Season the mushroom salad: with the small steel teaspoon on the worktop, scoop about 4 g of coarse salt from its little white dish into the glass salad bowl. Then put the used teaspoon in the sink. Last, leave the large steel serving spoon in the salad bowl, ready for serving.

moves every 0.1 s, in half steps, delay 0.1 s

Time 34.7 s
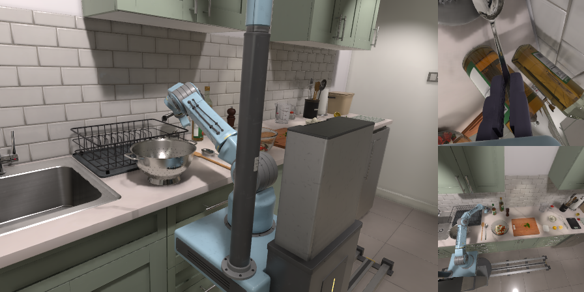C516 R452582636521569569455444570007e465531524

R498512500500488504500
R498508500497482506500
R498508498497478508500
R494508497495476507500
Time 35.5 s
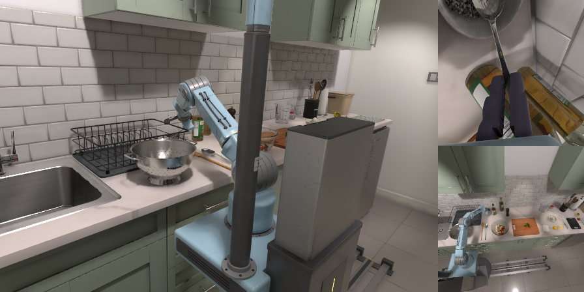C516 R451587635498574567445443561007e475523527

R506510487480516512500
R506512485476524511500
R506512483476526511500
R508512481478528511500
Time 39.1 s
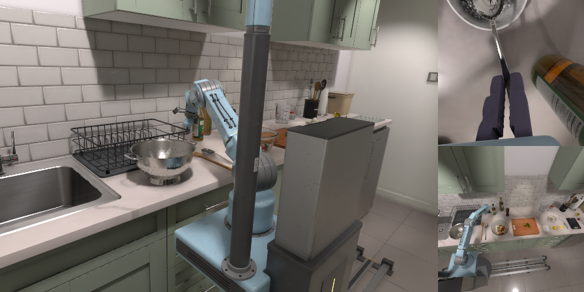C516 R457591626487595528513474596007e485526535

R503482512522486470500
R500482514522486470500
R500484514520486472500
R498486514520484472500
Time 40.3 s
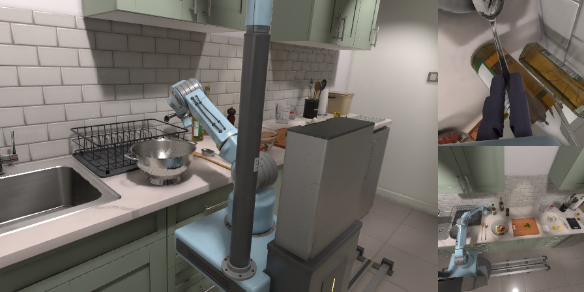C516 R455583634519571568457444571007e467527523

R500512502
R502508500
R500506500
hold
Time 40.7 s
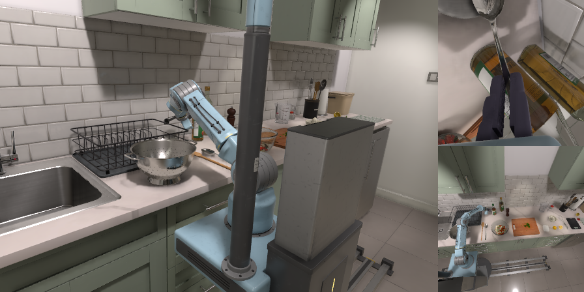C516 R455585635520570569454444569007e466528523

hold
hold
hold
hold
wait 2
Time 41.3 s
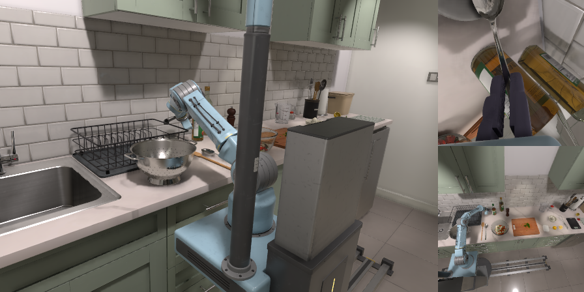C516 R455586635520570569454444569007e466528523

R500502500
R500504500
hold
hold
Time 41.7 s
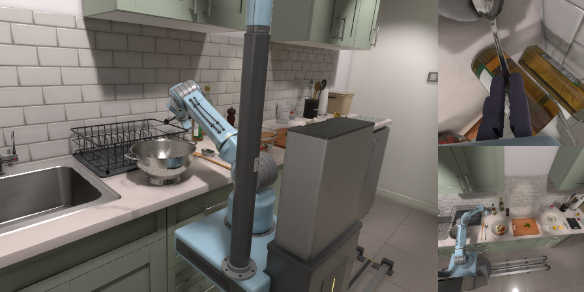C516 R455586635519570569454444569007e466528523

hold
hold
hold
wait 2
R500500500500498500500
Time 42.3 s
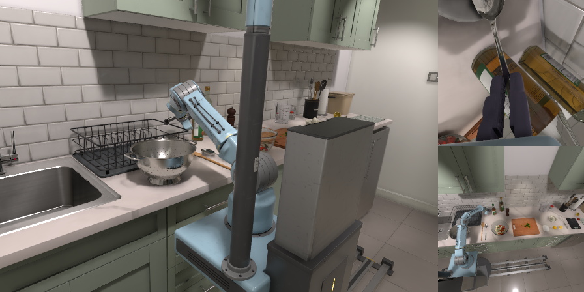C516 R455586635519570569454444569007e466528523

R500500500500494500500
R500500500500486502500
R496502500499478506500
R494506497497474508500
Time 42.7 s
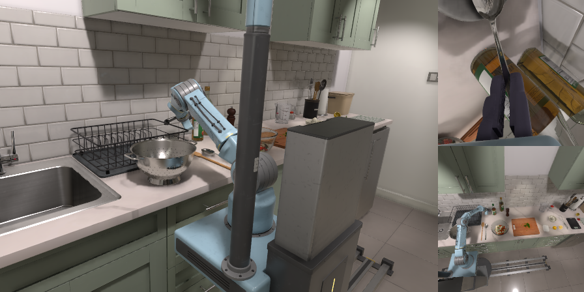C516 R455586635515570570451444567007e467526523

R492506497495472509500
R490506497493476509500
R492508497489480509500
R495508495485492508500
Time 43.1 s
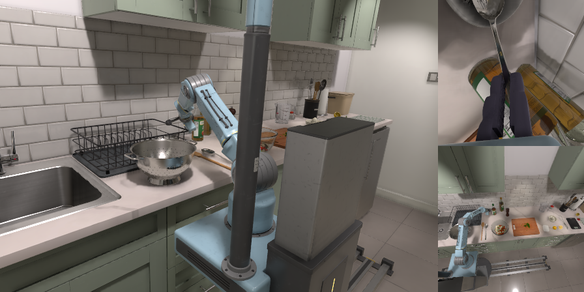C516 R453587634497573569443443559007e477520526

R499508492483504510500
R502512486479516509500
R506514485477524509500
R504512484478528511500
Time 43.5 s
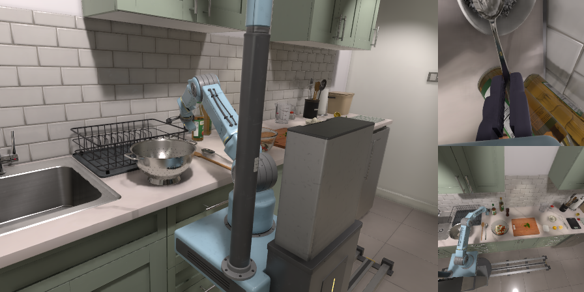C516 R453589632493581559448447567007e482521529

R504512484478530511500
R504512484478530511500
R502514484478530511500
R502512484478528513500
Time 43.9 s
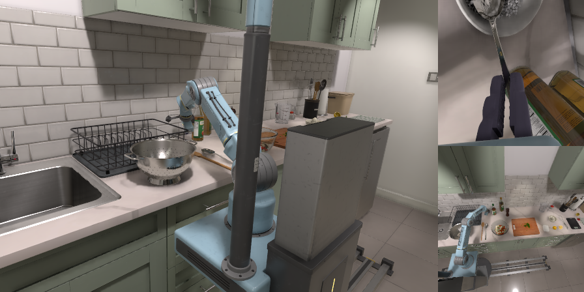C516 R454592629497589545469456584007e481524531

R500512484478526513500
R500512484476528513500
R498510486476528513500
R498512486476524515500
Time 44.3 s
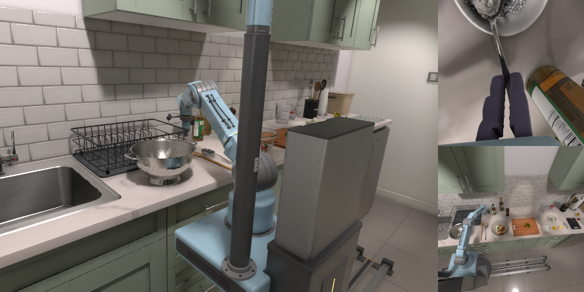C516 R454595625496595530492470595007e481528534

R498512486476524517500
R498512486476524517500
R497512488477522519500
R499510492483516522500
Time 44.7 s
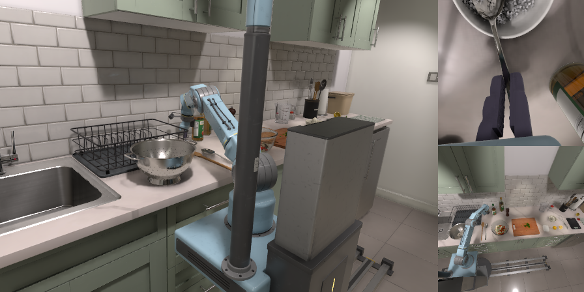C516 R453597622489598514514488598007e484533538

R500510496487510525500
R502508498493504525500
R504506500497500526500e543488511
R502498502499500524500
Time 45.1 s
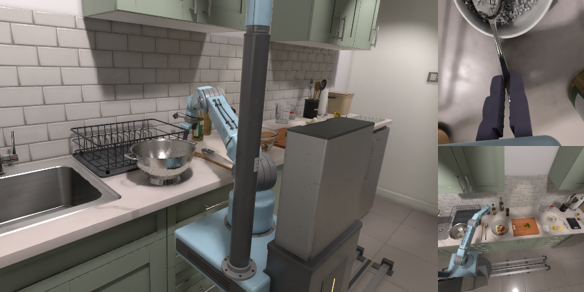C516 R453599620472596505523501597007e490533541

R503492506501500522500
R501490504502500518500
R502494502501500512500
R500498502
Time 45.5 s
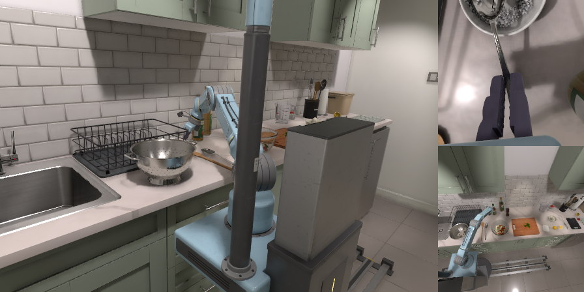C516 R454598621457590505523505597007e497531542

hold
hold
hold
hold
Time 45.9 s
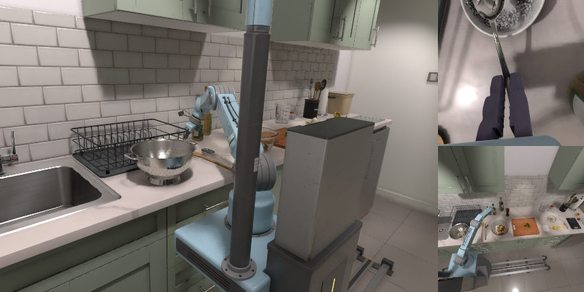C516 R454598621455589505523506597007e498531543

R515486494502502500500
R534470488
R548454484502504500500
R555450483500506500500
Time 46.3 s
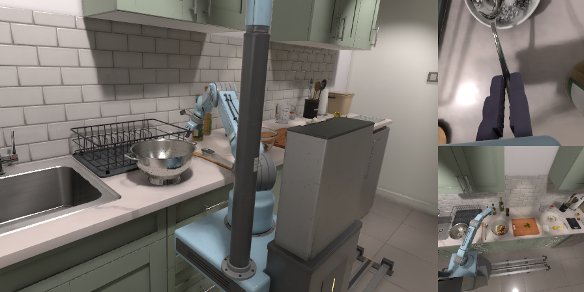C516 R457594620455589507523505597007e500527541

R559444479502506498500
R563442480502506498500
R567446478502508498500
R571452477502508498500
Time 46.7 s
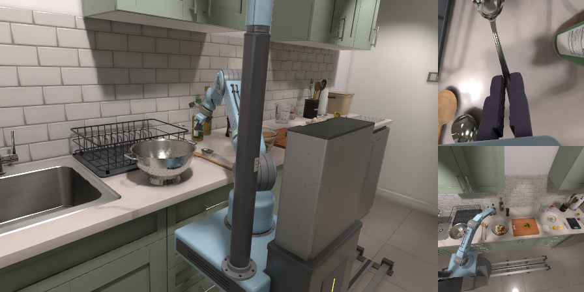C516 R470583616455589510528503596007e507514534

R578460473502508498500
R584472472502508500500
R592484469502508500500
R599492468502508498500
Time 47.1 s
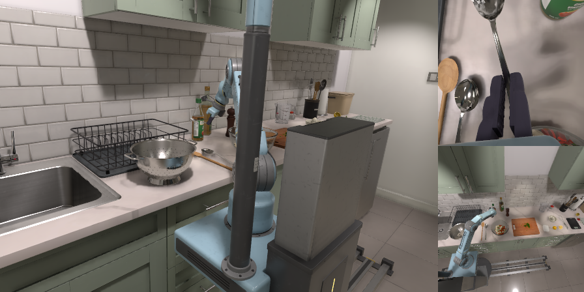C516 R487574610457589515534501594007e515503525

R601498468502508498500
R601498466502508498500
R605498465502508498500
R601498466502508498500e546480471
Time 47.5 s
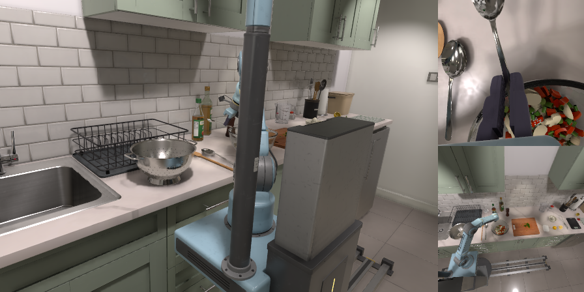C516 R509573603459589519540498592007e525496518

R603498466502508498500
R605498467502508498500
R601498466502508498500
R599498466502508498500
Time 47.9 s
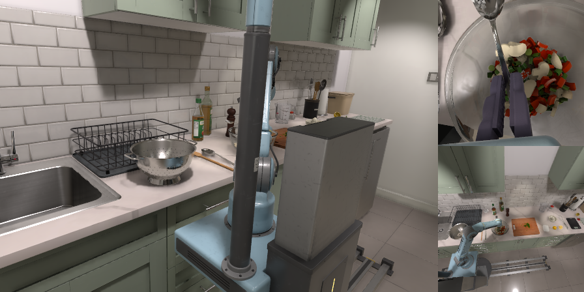C516 R532572596461589524545496589007e534492511

R595494467500508496500
R586494472501508492500
R563492480500506486500
R542490485497504477500
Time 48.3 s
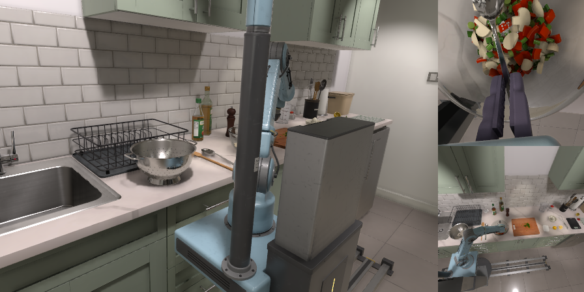C516 R552571589465590527550493586007e541490507

R521486493493504471500
R506486497494504467500
R498484500498502464500
R496484500501500462500
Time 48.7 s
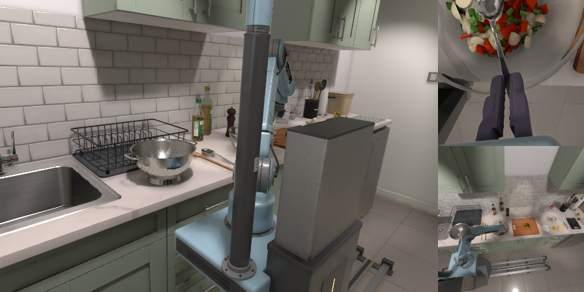C516 R558569586485596525551486585007e536488505

R494486499503500462500
R492488499505502462500
R490490499505502462500
R490492499504500464500
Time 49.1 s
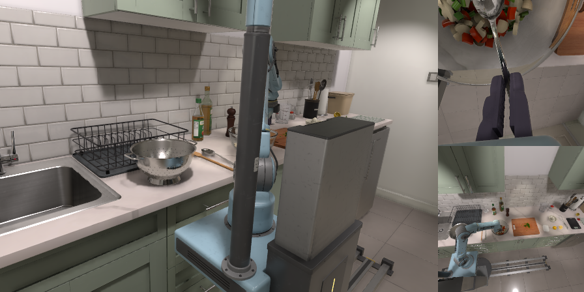C516 R557566586513596527545471584007e525485501

R490492499507500463500
R488490499507500463500
R486492498504500464500e448502494
R486494498504502464500
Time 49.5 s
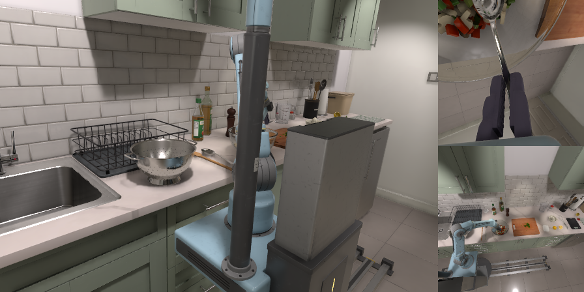C516 R555564586539587531534456583007e514485499

R486494496507502463500
R482494498507500463500
R482490498505500462500
R480490498505500462500
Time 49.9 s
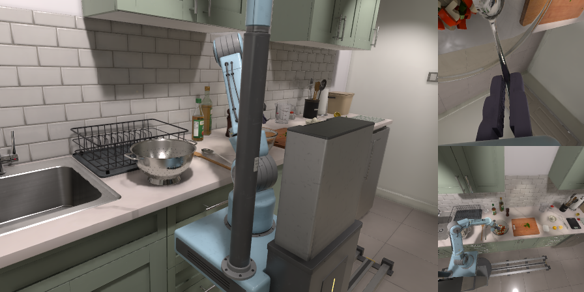C516 R552562585561572534520445581007e500487499

R480492498507502463500
R482492498506502465500
R482492498504500466500
R484494498503500472500
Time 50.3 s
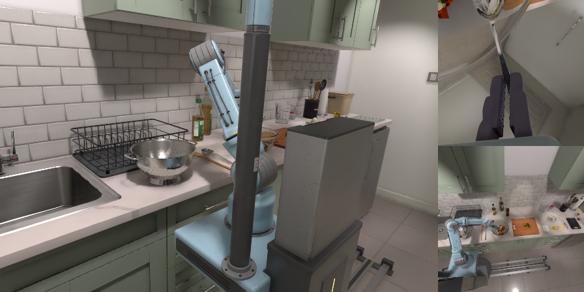C516 R548560585578551536504438578007e481495499

R488496499504500480500
R494498497504500486500e474520501
R496500498
R498500500
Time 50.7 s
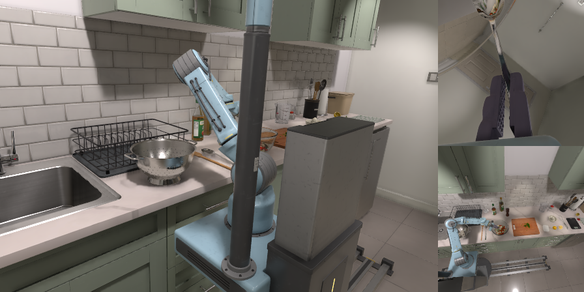C516 R545559584585536538493436576007e470502500

hold
hold
R491478507493494507500
R478458513488486517500
